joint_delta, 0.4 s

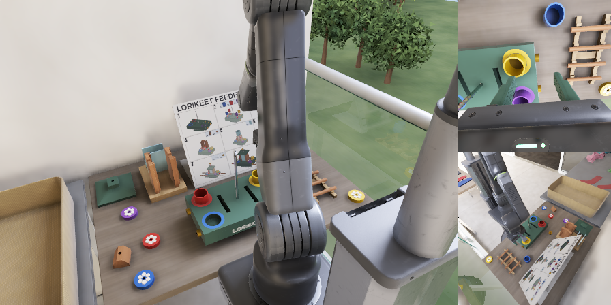R joints 16 25 110 1 45 -16, 383 -156 146, 0 1 -100, 0 -100 -1, 66. Torso joints 470. Base. Camera -294 258 738, 76 -31 -57, -41 -91 -6

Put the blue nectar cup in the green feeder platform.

R521595376499528480500 B500500500
